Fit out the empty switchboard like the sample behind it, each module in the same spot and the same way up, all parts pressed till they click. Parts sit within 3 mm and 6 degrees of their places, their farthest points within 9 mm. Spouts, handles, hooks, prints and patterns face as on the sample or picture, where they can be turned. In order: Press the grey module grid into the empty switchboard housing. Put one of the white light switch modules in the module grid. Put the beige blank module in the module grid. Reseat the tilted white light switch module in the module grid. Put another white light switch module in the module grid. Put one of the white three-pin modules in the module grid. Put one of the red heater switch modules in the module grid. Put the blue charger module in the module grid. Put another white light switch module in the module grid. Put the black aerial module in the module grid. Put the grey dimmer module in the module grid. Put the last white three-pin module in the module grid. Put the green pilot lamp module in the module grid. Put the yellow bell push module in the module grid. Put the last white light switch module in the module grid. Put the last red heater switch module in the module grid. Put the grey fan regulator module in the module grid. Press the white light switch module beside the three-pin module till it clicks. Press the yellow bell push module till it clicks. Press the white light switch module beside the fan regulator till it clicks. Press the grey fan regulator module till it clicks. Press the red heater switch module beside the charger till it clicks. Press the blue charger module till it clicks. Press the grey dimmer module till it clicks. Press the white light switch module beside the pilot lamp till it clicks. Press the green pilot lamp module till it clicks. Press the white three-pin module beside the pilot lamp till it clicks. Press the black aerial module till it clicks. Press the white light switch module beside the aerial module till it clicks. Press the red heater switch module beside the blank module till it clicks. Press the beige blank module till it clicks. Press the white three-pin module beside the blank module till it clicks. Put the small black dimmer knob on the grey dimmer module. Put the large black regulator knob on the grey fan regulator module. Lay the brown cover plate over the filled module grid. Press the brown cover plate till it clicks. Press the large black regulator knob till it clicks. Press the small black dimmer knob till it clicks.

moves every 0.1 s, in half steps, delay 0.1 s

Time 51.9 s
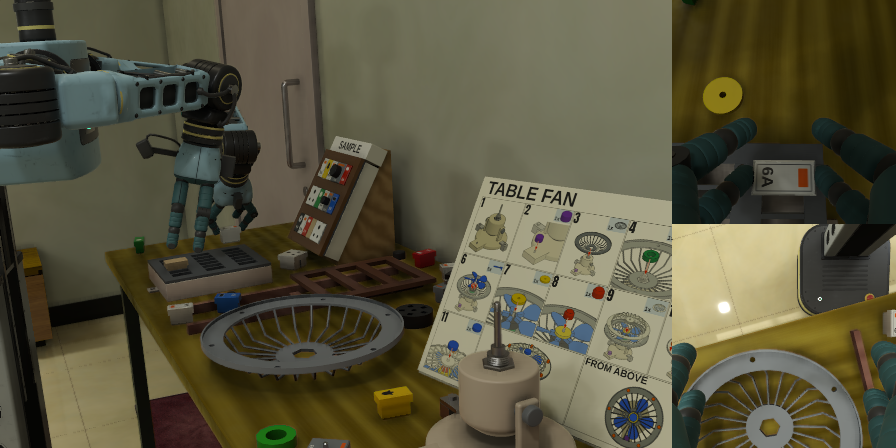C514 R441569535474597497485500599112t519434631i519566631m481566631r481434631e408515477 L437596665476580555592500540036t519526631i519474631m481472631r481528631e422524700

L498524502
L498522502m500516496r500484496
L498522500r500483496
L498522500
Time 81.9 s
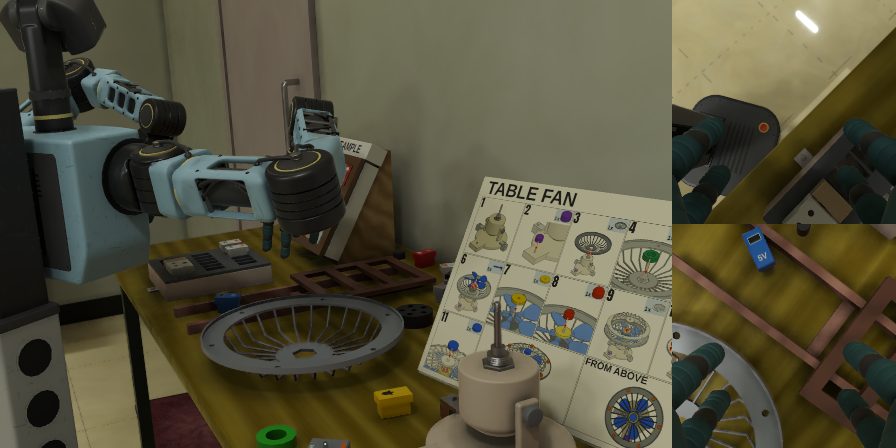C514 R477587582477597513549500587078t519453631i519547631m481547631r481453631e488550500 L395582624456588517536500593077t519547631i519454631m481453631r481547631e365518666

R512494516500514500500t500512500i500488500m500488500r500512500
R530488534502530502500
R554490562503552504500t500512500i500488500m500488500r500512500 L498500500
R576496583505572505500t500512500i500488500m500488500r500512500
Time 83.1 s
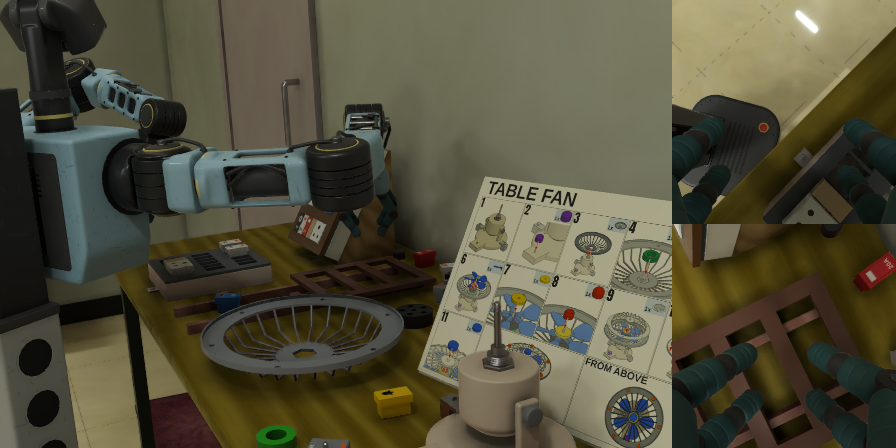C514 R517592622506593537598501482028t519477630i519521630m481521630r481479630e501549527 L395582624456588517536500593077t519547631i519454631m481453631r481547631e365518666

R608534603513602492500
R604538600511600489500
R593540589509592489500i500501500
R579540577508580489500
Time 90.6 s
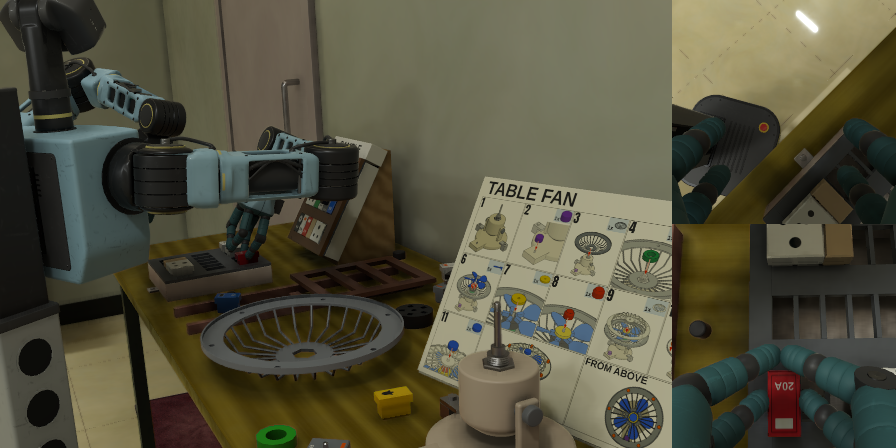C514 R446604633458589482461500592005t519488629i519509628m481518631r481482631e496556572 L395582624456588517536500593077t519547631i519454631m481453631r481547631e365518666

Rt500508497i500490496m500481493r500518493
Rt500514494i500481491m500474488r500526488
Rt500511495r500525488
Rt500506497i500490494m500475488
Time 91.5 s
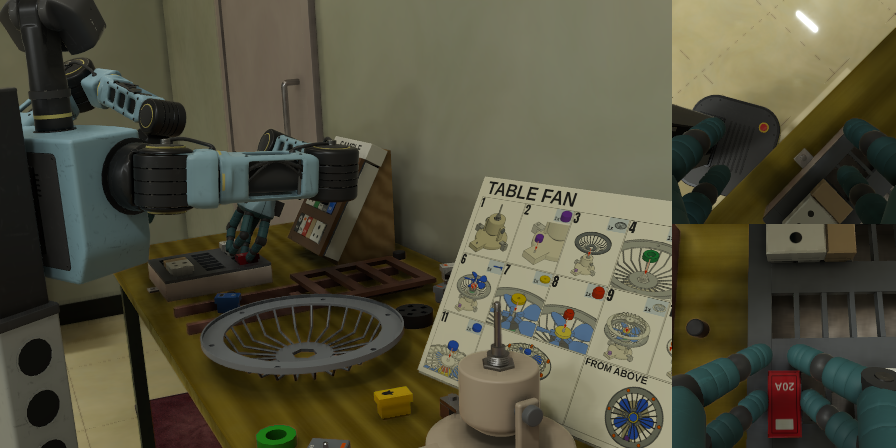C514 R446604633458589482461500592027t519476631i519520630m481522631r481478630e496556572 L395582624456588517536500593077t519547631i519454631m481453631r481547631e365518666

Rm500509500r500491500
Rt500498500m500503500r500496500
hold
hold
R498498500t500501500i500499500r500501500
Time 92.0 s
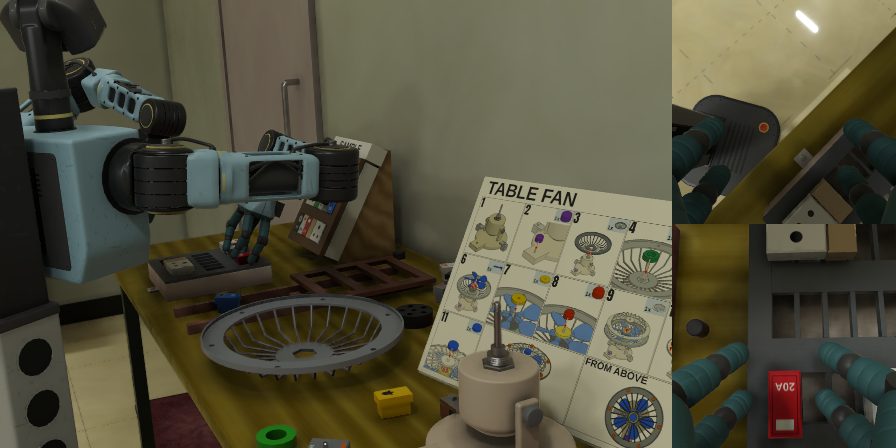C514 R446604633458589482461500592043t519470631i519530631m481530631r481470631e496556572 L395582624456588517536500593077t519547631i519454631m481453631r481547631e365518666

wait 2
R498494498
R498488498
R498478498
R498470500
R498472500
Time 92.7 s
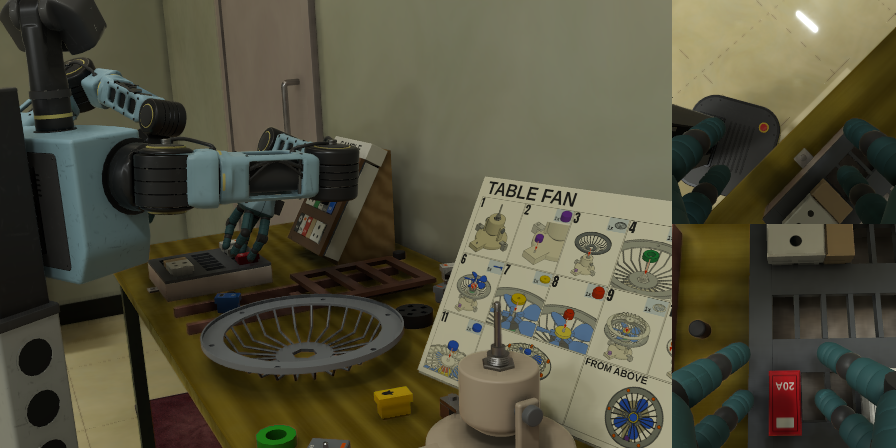C514 R446602633458589482461500592043t519470631i519530631m481530631r481470631e496555572 L395582624456588517536500593077t519547631i519454631m481453631r481547631e365518666

hold
hold
hold
hold
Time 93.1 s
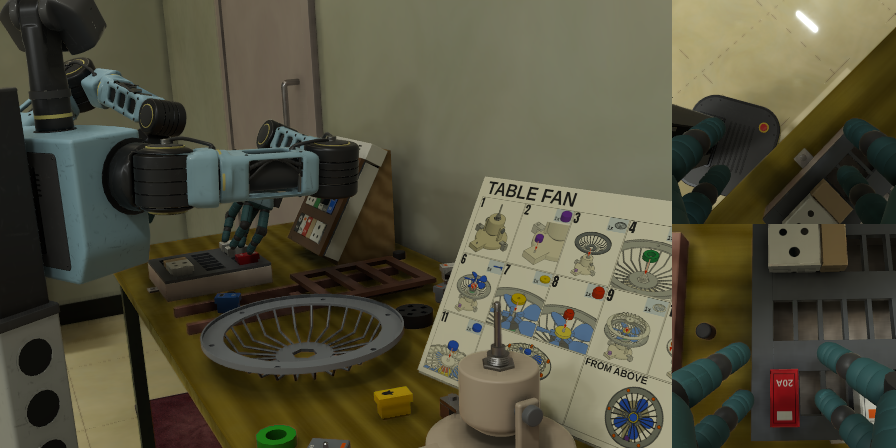C514 R446599633458589482461500592043t519470631i519530631m481530631r481470631e496555572 L395582624456588517536500593077t519547631i519454631m481453631r481547631e365518666

R498484486500490500500t500494500i500506500m500506500r500494500 L482492516498496498500
R496474467500478500500t500483500i500517500m500517500r500483500 L463484537499490494500
R495472433500456500500e508486483 L437482568497480490500
R490480404500436500500i500512500r500488500e511486475 L415484592496474487500
R490494380498418500500 L399492610496470485500
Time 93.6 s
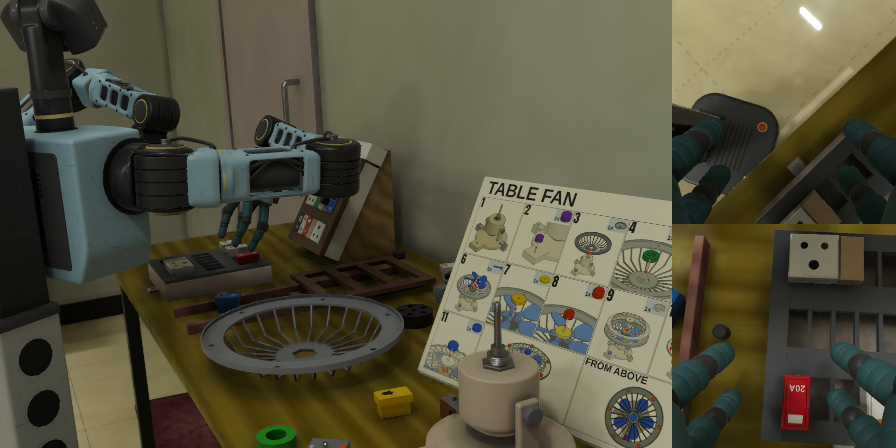C514 R446596627461589476447500585072t519455631i519543631m481544631r481457631e497553569 L389580631458590513530500596077t519547631i519454631m481453631r481547631e349519672

R489506365498408500500 L392498617496466483500e290556517
R492516364496406499500 L388504618498466484500e291568493
R493522366496408499500e510492467 L390508617500466484500e306578469
R495530380496418501500e508492471 L399512606502470486500e338582457
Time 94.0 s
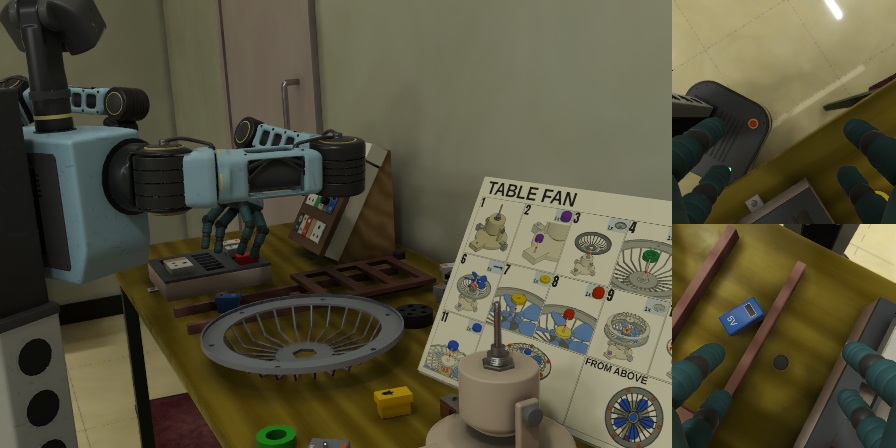C514 R445597605478589460413500549077t519453631i519546631m481547631r481454631e499553563 L372579650466594503511501599077t519547631i519454631m481453631r481547631e314530673

R497534399496430501500e507498477 L411516593502474488500e374572449
R497538427498450502500 L432520572503480492500
R498538453498468500500 L451522552503484494500
R499528476498484500500 L472516531
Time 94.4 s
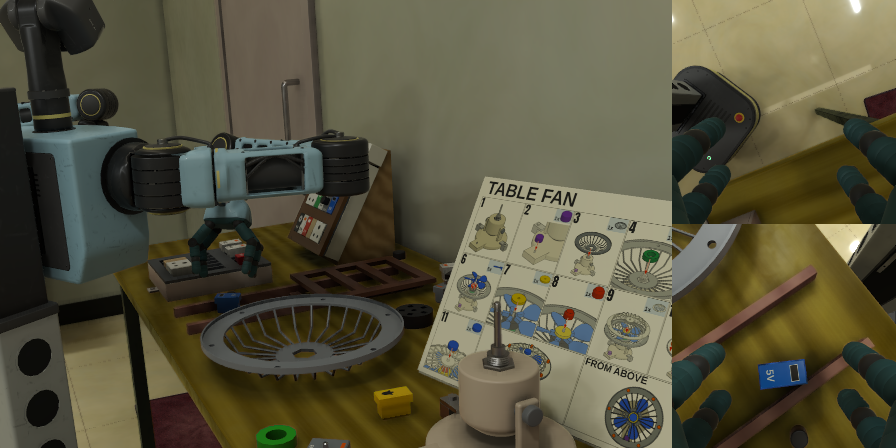C514 R445603590494589454401500513077t519453631i519546631m481547631r481454631e500553559 L358582665473596498496501600077t519547631i519454631m481453631r481547631e296541665

R500514488498492500500
hold
L498500498
R500500498
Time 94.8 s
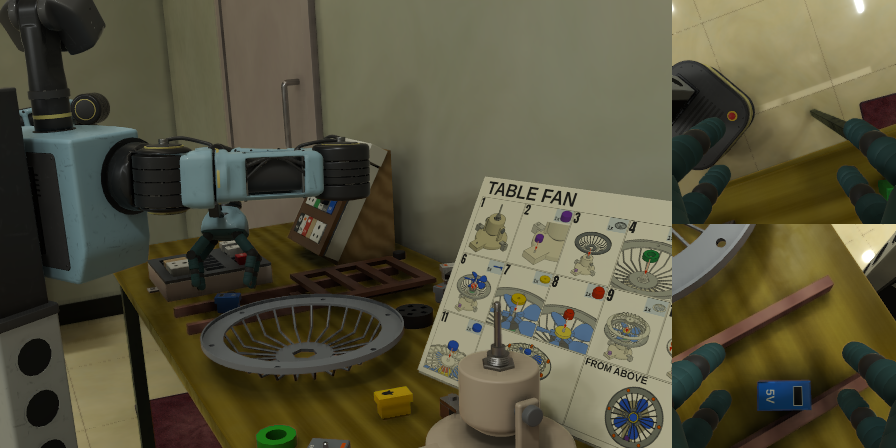C514 R445605588496588453400500508077t519453631i519546631m481547631r481454631e500554559 L355584668474597498493500600077t519547631i519454631m481453631r481547631e294542664

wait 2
R500500498
L502498498
R503500496
hold
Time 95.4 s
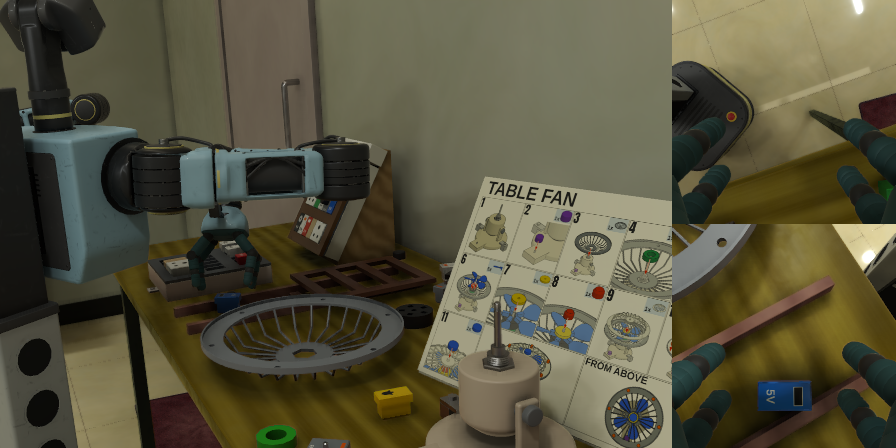C514 R445605588496588453400500508077t519453631i519546631m481547631r481454631e500554559 L355584668474597498494500600077t519547631i519454631m481453631r481547631e294542664

hold
hold
hold
R498514500t500512500i500488500m500488500r500512500
R498526500
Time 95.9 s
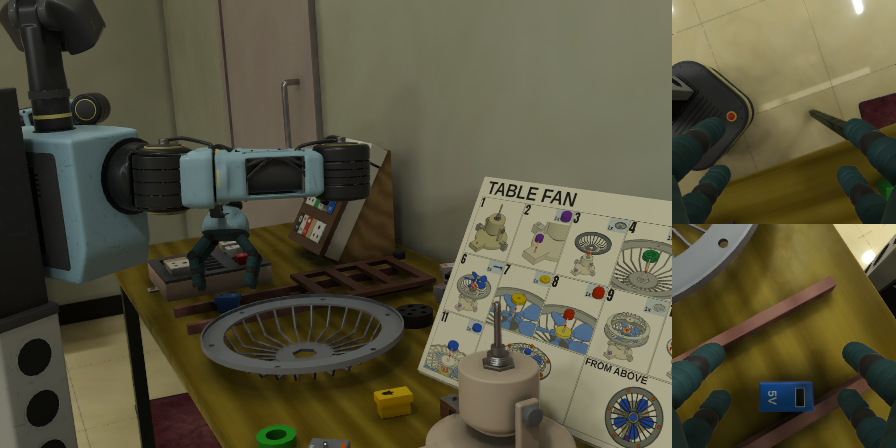C514 R445606588496588453400500508076t519454631i519546631m481546631r481454631e500554559 L355584668474597498494500600077t519547631i519454631m481453631r481547631e294542664

R498532500t500511500i500488500m500488500r500512500
R500528498t500512500i500488500m500488500r500512500
Rt500502500i500497500m500497500r500503500
R500508498t500508498i500488498m500488498r500512498
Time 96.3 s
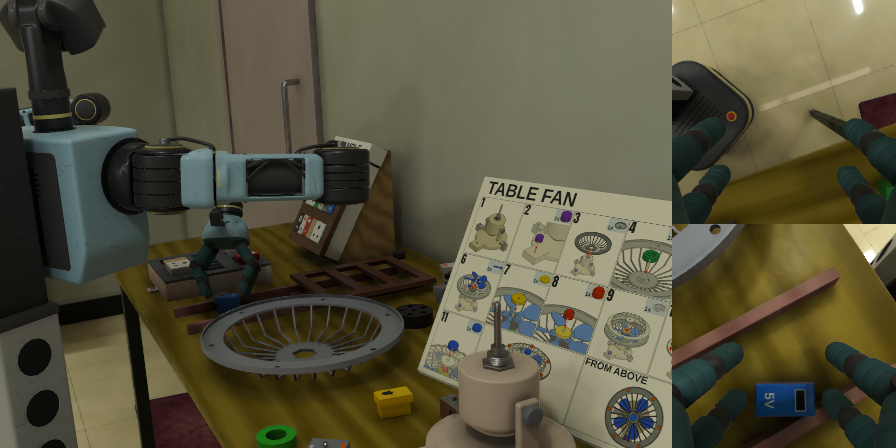C514 R445610588496588453400500508046t519470631i519532631m481532631r481468631e500556559 L355584668474597498494500600077t519547631i519454631m481453631r481547631e294542664

Rt500502500i500498500m500498500r500502500
R498496498t500509499i500489498m500488498r500512498
R498474500t500513497i500482495m500480495r500520495
R498450502500506500500t500516495i500477492m500474491r500526491
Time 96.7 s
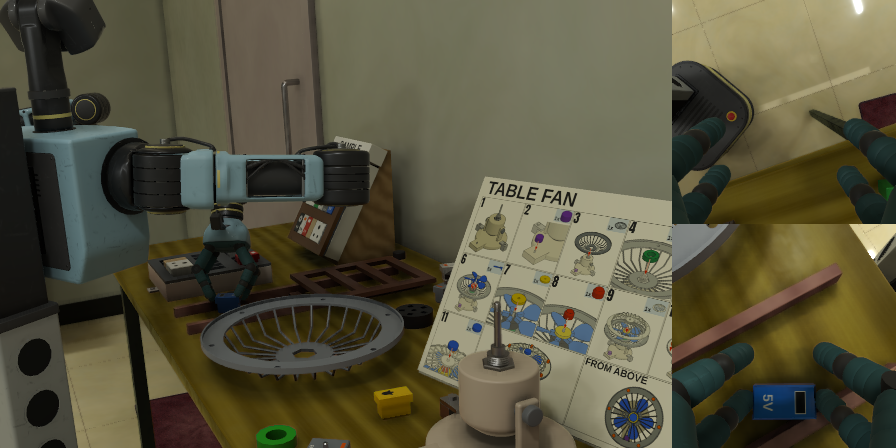C514 R445611588496588453400500508032t519476631i519524630m481529631r481472631e500556559 L355584668474597498494500600077t519547631i519454631m481453631r481547631e294542664

R492434515500532500500t500495501i500505502m500498500r500502500
R486432528500562500500t500490503i500513504m500498500
R482442542500586500500m500497500r500503500e507472481
R480452548500598500500r500504500
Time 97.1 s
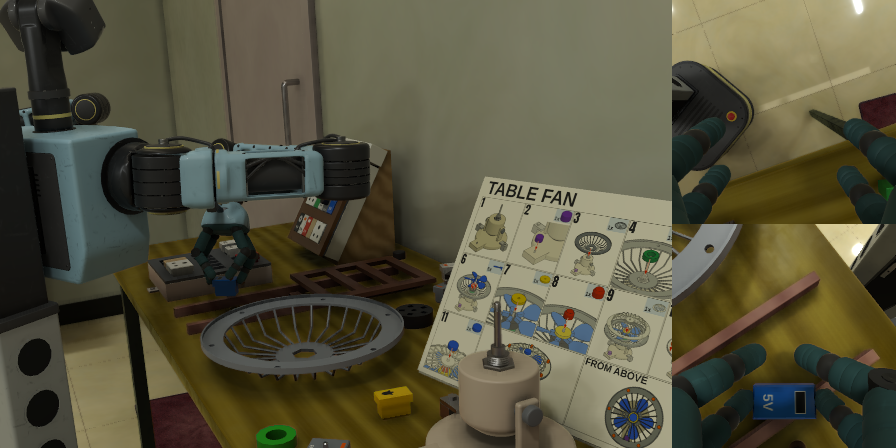C514 R443600591487588455404500529029t519476631i519521630m481529631r481471631e501552558 L355584668474597498494500600077t519547631i519454631m481453631r481547631e294542664

R479462552500602500500m500495500r500505500
R479468552500604502500m500494500
R481474554502604502500r500506499
R483478556502604500500m500493499
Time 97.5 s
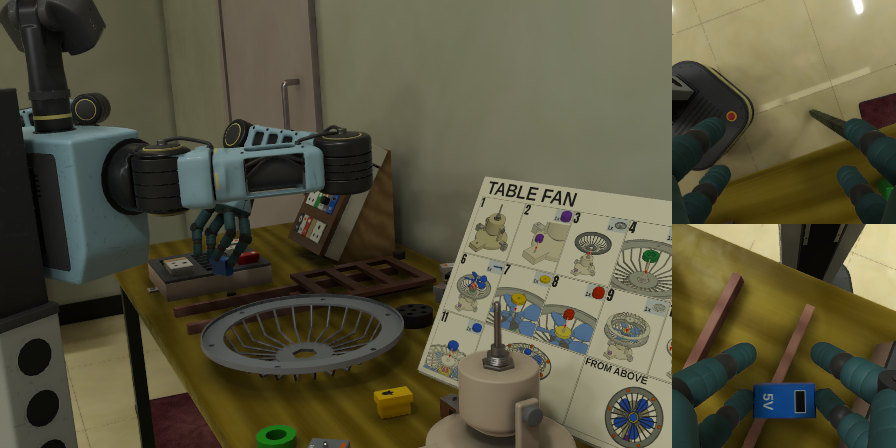C514 R439594600464588470436501577035t519474631i519525631m481529632r481471632e502550553 L355584668474597498494500600077t519547631i519454631m481453631r481547631e294542664

R483480556502604500500r500507499e505486464
R485482556502604500500m500492498e502482470
R487484557502606502500r500508498
R487488557502604502500m500492498
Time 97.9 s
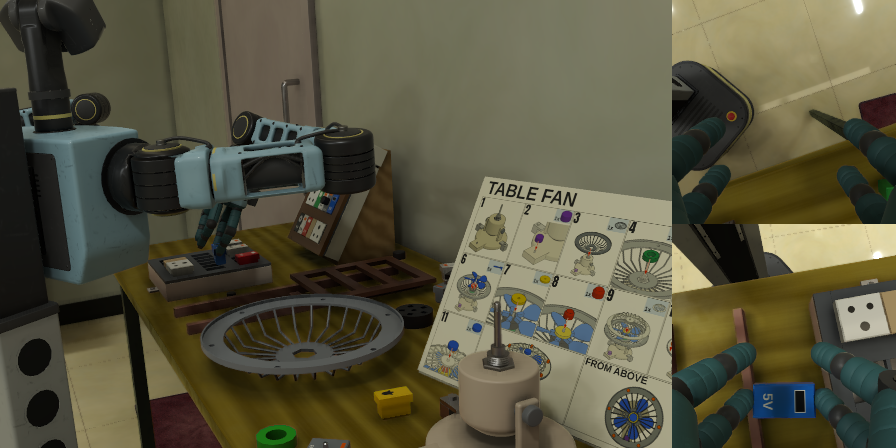C514 R436591610454589495490500600035t519474631i519526631m481528632r481471632e502547548 L356584668474597498494500600077t519547631i519454631m481453631r481547631e294542664

R487490557502604502500m500492498r500509498
R487494555502604500500m500491498r500509498
R489496555502604500500r500510498
R489500553502602500500m500490498e494470529
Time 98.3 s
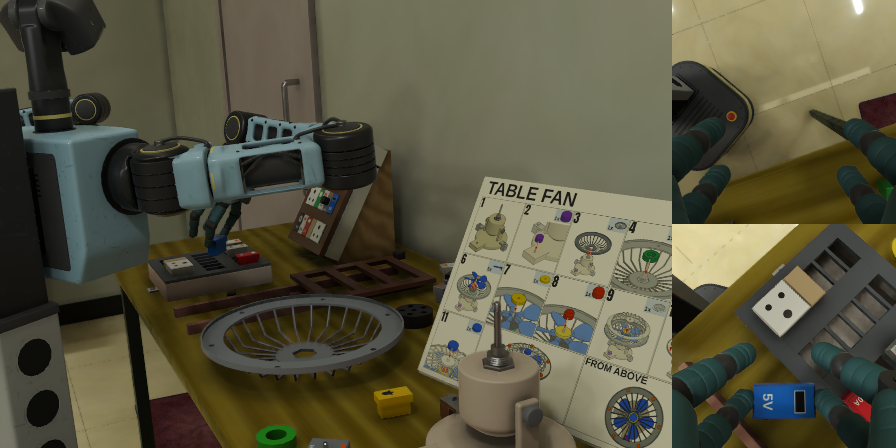C514 R434590621459589522549501587035t519474631i519526631m481528631r481471631e502545548 L356584668474597498494500600077t519547631i519454631m481453631r481547631e294542664

R492506547502592500500
R493514539502580500500m500489498r500511498
R496524530504560501500
R496532518502540500500m500489497r500512497
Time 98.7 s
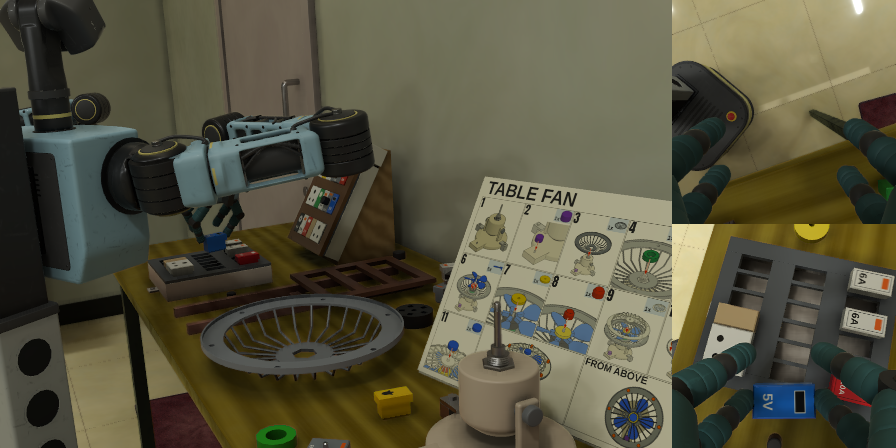C514 R433591629475589539585501552035t519474631i519526631m481528632r481472632e501541554 L355584668474597498494500600077t519547631i519454631m481453631r481547631e294542664

R497526508502522500500m500488497
Rr500513497
hold
R500500498m500487497r500513497
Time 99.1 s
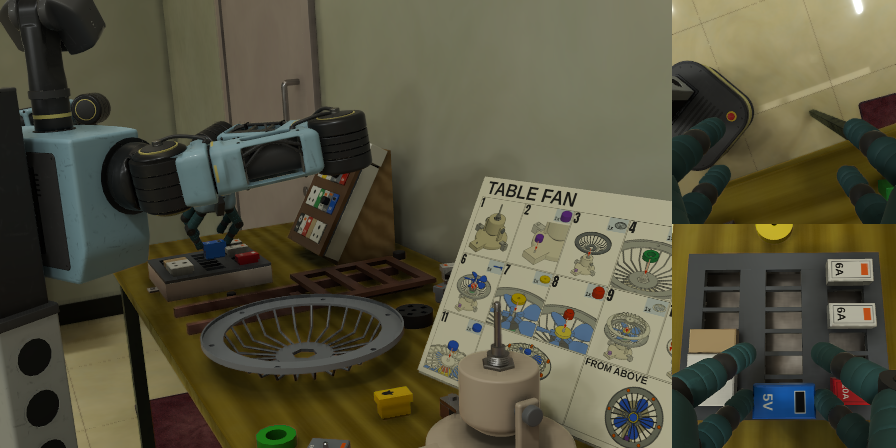C514 R433595631481588543592501540035t519474631i519526631m481528631r481472631e500542557 L355584668474597498494500600077t519547631i519454631m481453631r481547631e294542664

Rr500514497
Rm500486497
R500504498
R498510498m500486496r500515496
R498518498m500485496
R498524498
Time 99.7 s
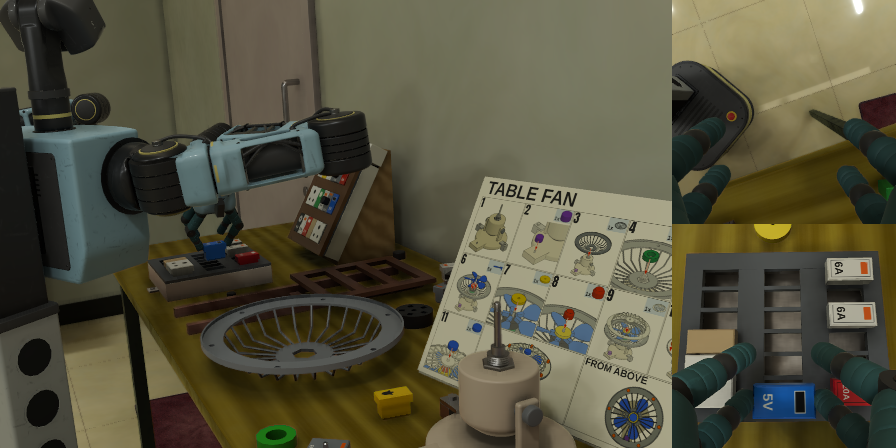C514 R433596631481588543592500540035t519474631i519526631m481528631r481472631e500543557 L355584668474597498494500600077t519547631i519454631m481453631r481547631e294542664

R500524498r500516496
R500522498m500484496
R500522498r500517496
R498522498
